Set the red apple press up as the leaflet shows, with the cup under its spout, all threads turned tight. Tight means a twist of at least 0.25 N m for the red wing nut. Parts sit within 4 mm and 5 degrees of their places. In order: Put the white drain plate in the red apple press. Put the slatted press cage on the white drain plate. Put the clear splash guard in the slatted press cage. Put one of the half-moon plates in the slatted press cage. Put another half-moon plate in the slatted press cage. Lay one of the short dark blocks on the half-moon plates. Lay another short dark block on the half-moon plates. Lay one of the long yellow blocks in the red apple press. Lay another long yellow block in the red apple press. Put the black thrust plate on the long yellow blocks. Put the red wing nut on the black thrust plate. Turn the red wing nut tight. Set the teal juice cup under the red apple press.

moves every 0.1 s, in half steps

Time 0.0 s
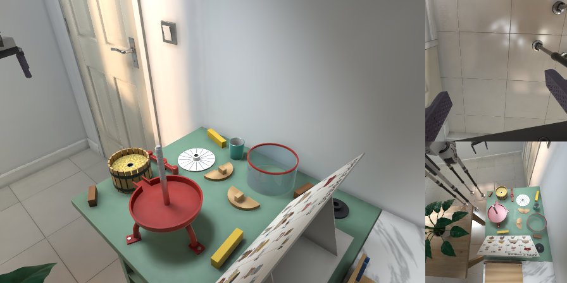C534 R342584459505600500453502412110e252545458

hold
R510500500498498496500
R524500500496496492500
R552500500491492481500
R579500500485486472500
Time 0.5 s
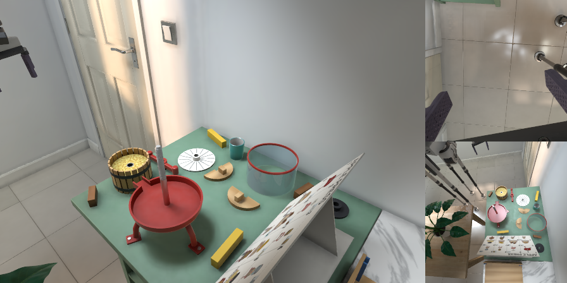C534 R349584459513599496457502410110e254546460

R605498501482482463500
R622496501483480456500
R629494501482478450500
R630494504483476448500
R629494506484476450500
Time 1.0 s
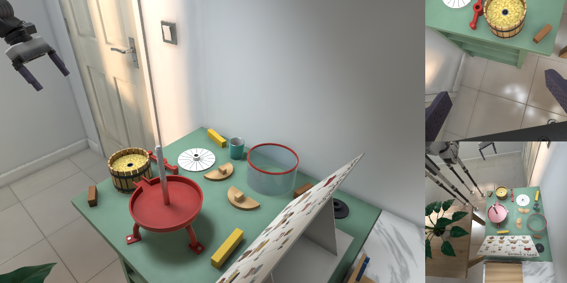C534 R380583460551585488476501403110e263557469

R630492507487478449500
R624490505492478450500
R613490507494480454500
R588490504495484462500
R561494504498488472500
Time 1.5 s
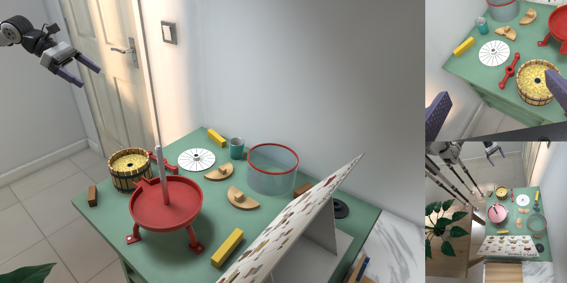C534 R408581462580560494493500400110e274567475

R533496502500494483500
hold
hold
R500500500
hold
R503502500
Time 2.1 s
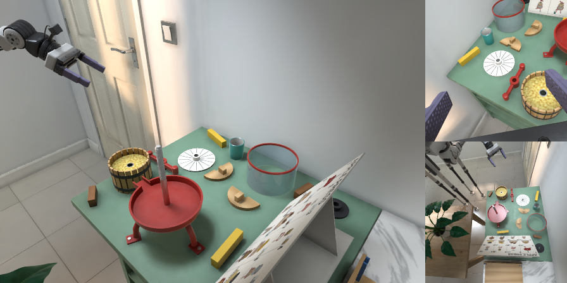C534 R411580462583556496494500400110e276569476

R512512501500498500500
R526524501500498500493
R546544501
R565560502498500499487
R579574500
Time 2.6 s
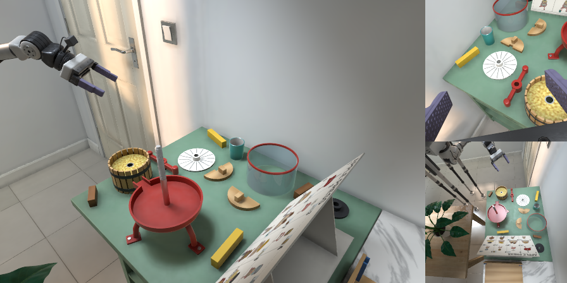C534 R419589462583556496495500400110e283572479

R586580500500500500481
R590584501
R590584501500498500494
R590584501
R590584501500498500494
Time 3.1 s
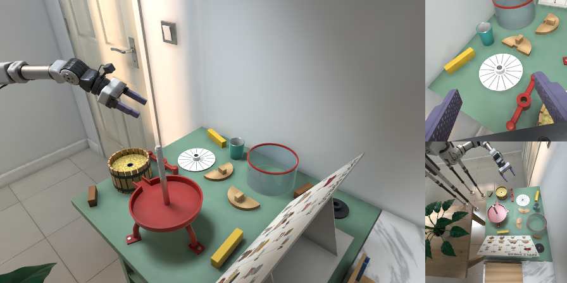C534 R441610462583556496495499400085e305583481

R590584501
R590584501501500498494
R592584502e587538481
R590584501498498499495
R583576500
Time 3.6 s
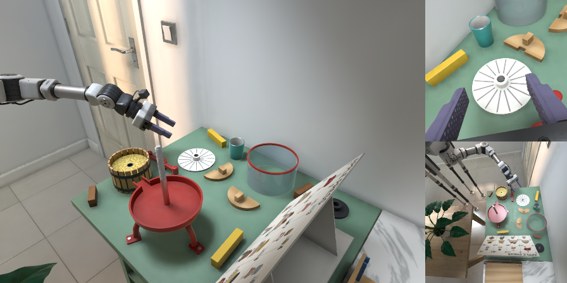C534 R466634462583556496496499400068e327593477

R573566501
R553548501
R535530503
R515512503
R506502502500500500497
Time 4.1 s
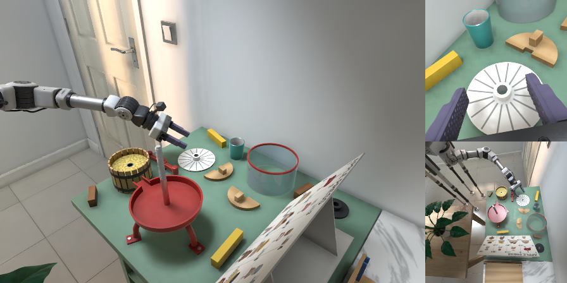C534 R476643462583556496496499400068e339598472

hold
hold
R500500500500500500497
hold
hold
R503506500500500500486
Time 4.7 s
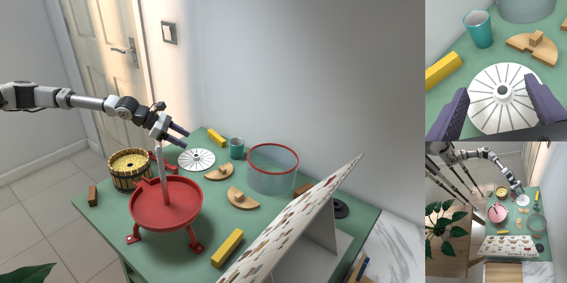C534 R476643462583556496496499400065e339598472

R507512500
R516524499
R521532498
R525540496
R527544497
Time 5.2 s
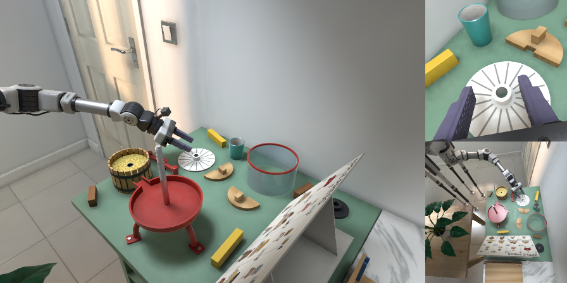C534 R480648462583556496496499400051e344601470

R524544497
R520540497
R511534498501500498500
R506528499
R502520501
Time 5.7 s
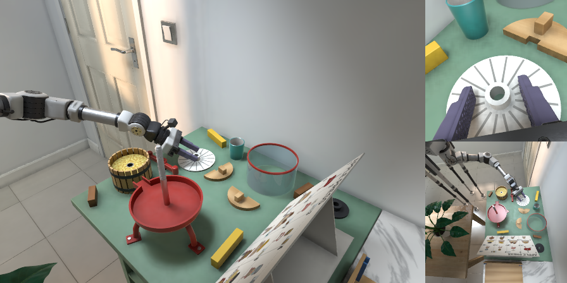C534 R485659461583556496496500400051e349605466

R500512500e504498498
R500506500
hold
hold
R500500500500500500467
hold
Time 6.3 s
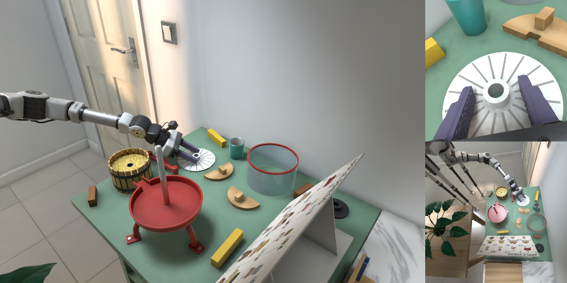C534 R485661461583556496496500400051e349605465

hold
hold
hold
hold
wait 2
R500496500
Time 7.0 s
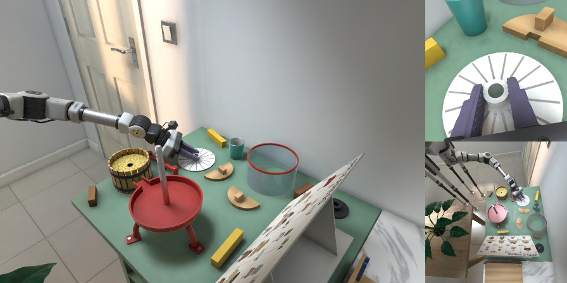C534 R485661461583556496496500400027e349605465

R498488499
R499470492500502500500
R500452480500506500500
R500432458500510500500
R500420441500514500500
